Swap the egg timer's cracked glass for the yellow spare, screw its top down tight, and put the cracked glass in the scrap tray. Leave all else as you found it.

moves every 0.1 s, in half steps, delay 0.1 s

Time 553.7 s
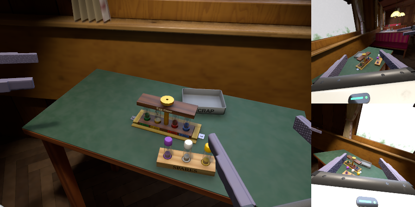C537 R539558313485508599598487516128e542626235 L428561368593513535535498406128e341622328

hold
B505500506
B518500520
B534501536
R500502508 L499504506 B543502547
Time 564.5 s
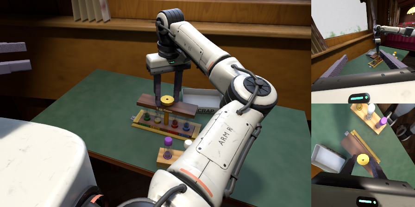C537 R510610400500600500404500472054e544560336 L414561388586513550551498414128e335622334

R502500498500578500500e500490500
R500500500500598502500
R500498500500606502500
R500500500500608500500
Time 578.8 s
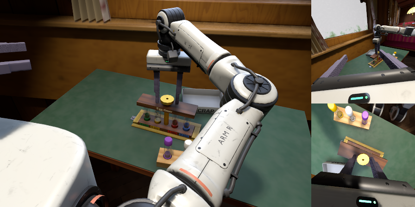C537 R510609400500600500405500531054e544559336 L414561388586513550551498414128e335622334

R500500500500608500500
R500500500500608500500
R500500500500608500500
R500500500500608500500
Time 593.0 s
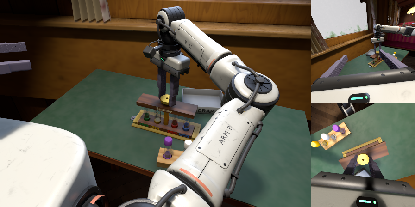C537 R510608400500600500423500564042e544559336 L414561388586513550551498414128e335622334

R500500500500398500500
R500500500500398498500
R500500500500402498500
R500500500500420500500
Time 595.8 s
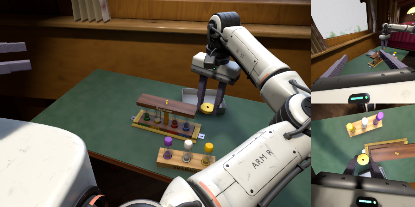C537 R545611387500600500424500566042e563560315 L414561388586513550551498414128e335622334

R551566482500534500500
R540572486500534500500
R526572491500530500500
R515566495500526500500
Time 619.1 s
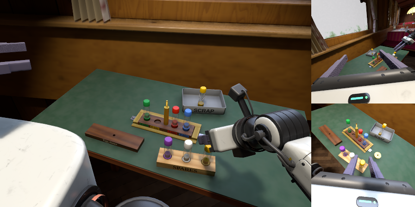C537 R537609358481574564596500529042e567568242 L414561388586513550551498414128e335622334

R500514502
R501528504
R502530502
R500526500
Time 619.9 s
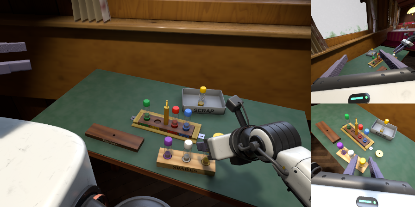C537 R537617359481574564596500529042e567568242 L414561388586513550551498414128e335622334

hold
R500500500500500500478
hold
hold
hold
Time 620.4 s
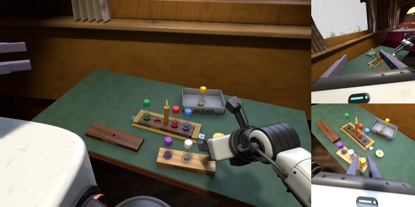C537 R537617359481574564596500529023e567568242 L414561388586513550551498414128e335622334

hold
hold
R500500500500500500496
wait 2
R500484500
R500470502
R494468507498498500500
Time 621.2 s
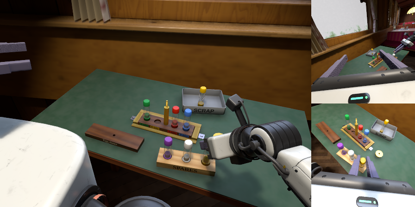C537 R537614359481574564596500529023e567568242 L414561388586513550551498414128e335622334

R486472516500494500500
R472478527500486500500
R457482538500478500500
R447486546500472500500
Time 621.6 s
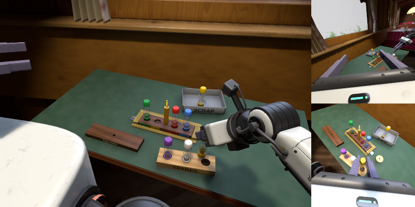C537 R531609364474575561592500539023e571568252 L414561388586513550551498414128e335622334

R445488548502468500500
R443490549502468500500
R440490553500466500500e507494593
R439492557500464500500e500492598
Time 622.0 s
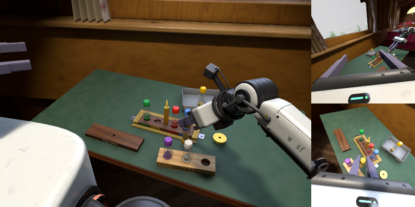C537 R517606378458575551577500564023e574567272 L414561388586513550551498414128e335622333

R441494557502466500500e494492597
R443496557502466500500e487496598
R447498558500466500500e482498596
R455502560500466500500e473500597
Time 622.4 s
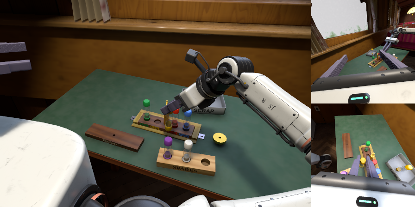C537 R505605391445575538557500582023e572566294 L414561388585513550551498414128e335622333

R463508560502468500500
R472518555502472500500
R483524552500474500500
R494526536500482500500
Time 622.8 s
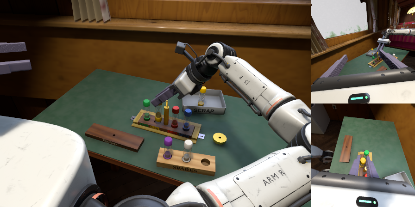C537 R500609401438574526539501592023e564568313 L414561388586513550551498414128e335622333

R500526520502492498500
R502516509502498498500
hold
R500500500500500500500
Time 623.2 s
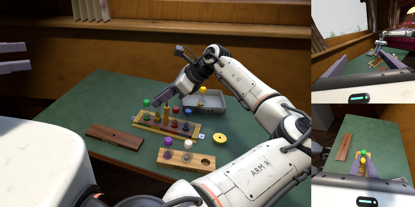C537 R499613404438575524535500593023e562569316 L414561388586513550551498414128e335622333

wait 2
R500502500
R500504500
R502506500
R502508500
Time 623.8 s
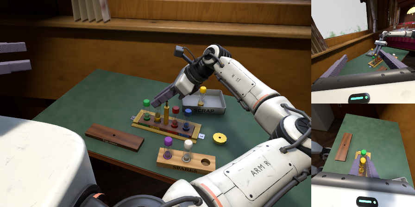C537 R499613404438574524535500594023e562570316 L414561388586513550551498414128e335622333

R500508500
R500510498
R500510498
R500510500
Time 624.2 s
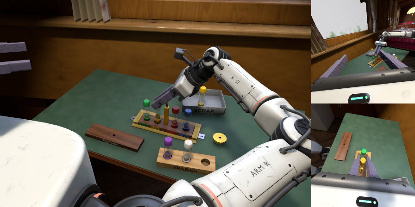C537 R500615404437574524535500594023e563571316 L414561388586513550551498414128e335622333

hold
hold
hold
R500500500500500500519
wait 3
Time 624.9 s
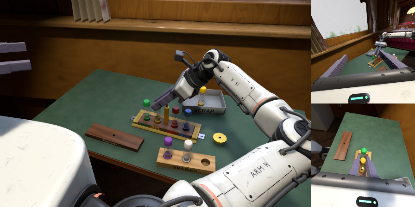C537 R500616404437574524536500593023e563571316 L414561388586513550551498414128e335622333

hold
hold
hold
hold
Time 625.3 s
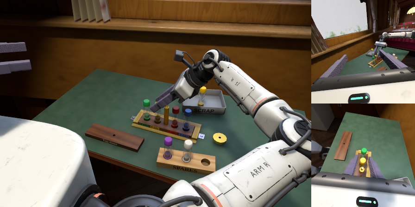C537 R500616404437574524536500593042e563571316 L414561388586513550551498414128e335622333

hold
hold
R500486500
R500470500500500500538
R495466497
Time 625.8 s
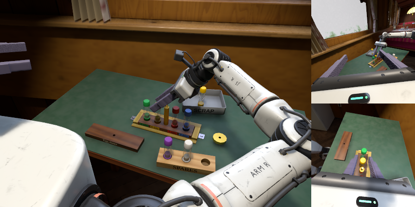C537 R500614404437574524536500593042e563570316 L414561388586513550551498414128e335622333

R485472493
R463478482
R443488471
R433498467500500502500
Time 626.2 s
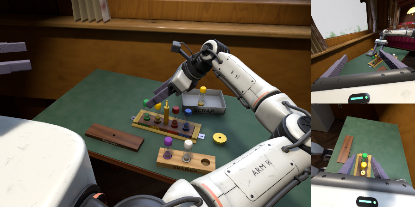C537 R492608400438575524536500593080e563568316 L414561388586513550551498414128e335622333

R432504465e501494494
R428512464502500502500e500494500
R424520463
R424538461
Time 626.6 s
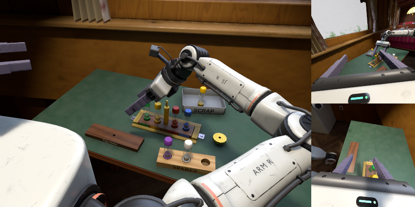C537 R478610394437574524536500593080e563567316 L414561388586512550551498414128e335622333

R428552464500500502500
R445564472
R463568482502500502500
R482558490
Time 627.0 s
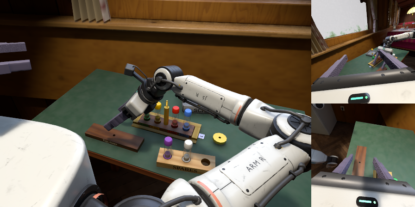C537 R464622387436573524536500593080e561572319 L414561388586513550551498414128e335622333

R495538497
R500520500
R500506500
hold
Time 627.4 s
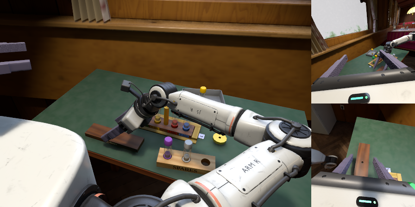C537 R462630386436573525536500593080e561574319 L414561388586513550551498414128e335622333

hold
R500510500
R500522500
R500526500
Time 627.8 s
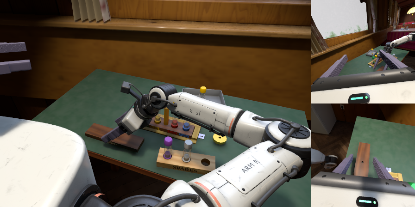C537 R462632386436573525536500593080e560576319 L414561388586513550551498414128e335622333

R500522500
R500516500
R502512500
hold
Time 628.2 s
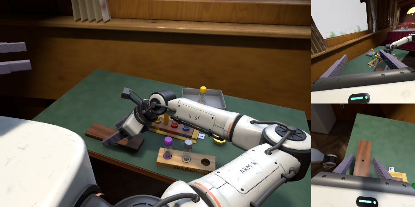C537 R462636386436573525536500593080e560577319 L414561388586513550551498414128e335622333

R500502500
R500500500500500500467
hold
hold
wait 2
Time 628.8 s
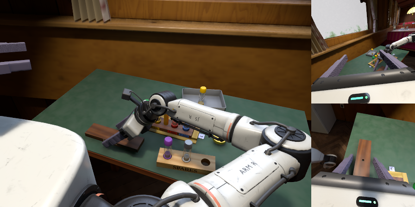C537 R462636386436573525536500593063e560577319 L414561388586513550551498414128e335622333

hold
hold
hold
R503484503e502484500
R511466504e505478497
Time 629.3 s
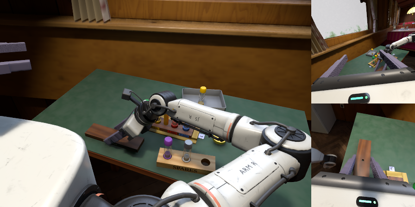C537 R462635386436573525536500593056e560576319 L414561388586513550551498414128e335622333

R530448511
R548436516
R559432521
R561436521
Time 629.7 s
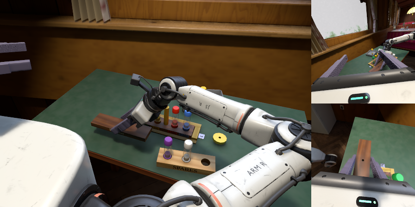C537 R472622389436573525536500593056e563572315 L414561388586512550551498414128e335622333

R565438522
R567440522
R563448522
R559454521
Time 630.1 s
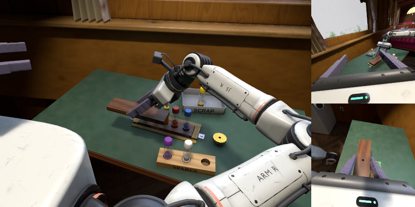C537 R486609394436572525536500593056e565568312 L414561388586513550551498414128e335622333

R561460521500500500500
R563466522
R564478524
R564488524500500500500
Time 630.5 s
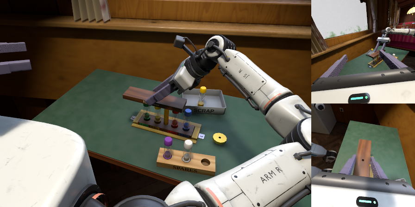C537 R501601399435572524535500594056e565567311 L414561388586513550551498414128e335622333

R548506516
R525522509
R509516504
hold
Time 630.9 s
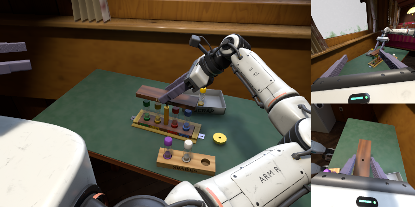C537 R508604401435572524535500594056e565568312 L414561388586513550551498414128e335622333

R500500500
hold
hold
R500504500
R500508500
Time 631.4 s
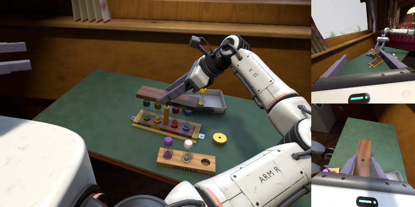C537 R508604401435572524535500594056e565568312 L414561388586513550551498414128e335622333

R500510498
R500510498e502498498
R500510500e502496498
R500508500
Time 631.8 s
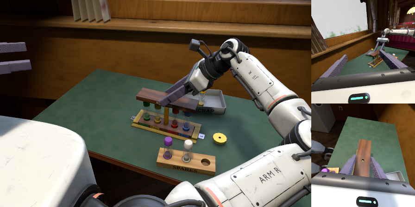C537 R508607401435572524535500594056e565568312 L414561388586513550551498414128e335622333

R500508500
R500510500
R500510500
R500510500
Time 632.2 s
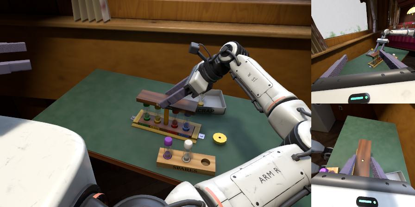C537 R508609401435572524535500594056e565569311 L414561388586513550551498414128e335622333

R500510500
R500510500
R500510500
R500510500500500500524
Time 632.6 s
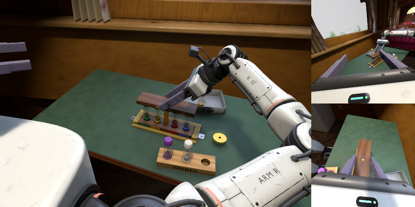C537 R508611401435572524535500594056e565570311 L414561388586513550551498414128e335622333

hold
R500502500
hold
hold
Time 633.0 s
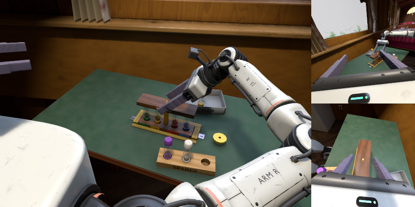C537 R508612401435572524535500594080e565570311 L414561388586513550551498414128e335622333

hold
R500484498500500500484
R502468498
R513468495499496496500
R529476488498490491500
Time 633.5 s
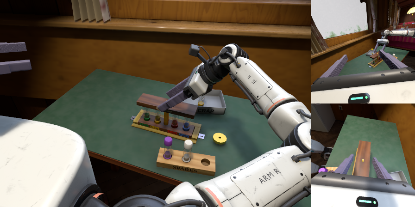C537 R508608401436573524535500594064e565568311 L414561388586513550551498414128e335622333

R547482479495482485500
R558486476494476478500
R563492472493474474500
R567498471496474472500
